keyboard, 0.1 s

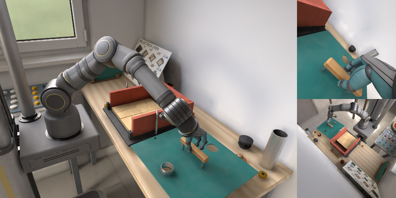R 176 487 540, 0 100 -1, 87 1 49, 16, tips 12 24 104, 19 52 106, 3 54 105. Base. Camera 601, 2 48 88, 100 -4 0

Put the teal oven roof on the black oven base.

> r21 w6 x15 thumb 1 0 0
